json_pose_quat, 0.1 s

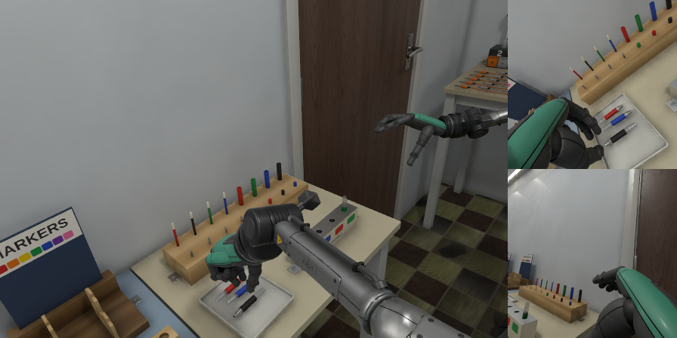R 488 -127 141, 31 79 -53, 69 19 70, 96, tips 15 -12 123, 21 106 124, 4 106 125, -13 107 122, -28 104 102. L 489 428 102, -1 0 -100, -100 0 1, 14, tips 15 -33 125, 24 -61 126, 6 -61 125, -10 -40 66, -22 -40 59. Base. Camera 114 709 610, 64 -57 -51, -70 -70 -10
{"right": {"position": [0.488, -0.127, 0.141], "rotation": [0.058, -0.413, -0.770, -0.483], "gripper": 0.096, "thumb": [0.015, -0.012, 0.123], "index": [0.021, 0.106, 0.124], "middle": [0.004, 0.106, 0.125], "ring": [-0.013, 0.107, 0.122], "little": [-0.028, 0.104, 0.102]}, "left": {"position": [0.489, 0.428, 0.102], "rotation": [0.003, 0.706, -0.708, -0.004], "gripper": 0.014, "thumb": [0.015, -0.033, 0.125], "index": [0.024, -0.061, 0.126], "middle": [0.006, -0.061, 0.125], "ring": [-0.010, -0.040, 0.066], "little": [-0.022, -0.040, 0.059]}, "base": [0.000, 0.000, 0.000]}

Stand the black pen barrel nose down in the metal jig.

{"left": {"position": [0.500, 0.399, 0.071], "rotation": [0.003, 0.712, -0.702, -0.004], "index": [0.024, -0.062, 0.126], "little": [-0.021, -0.040, 0.059]}}
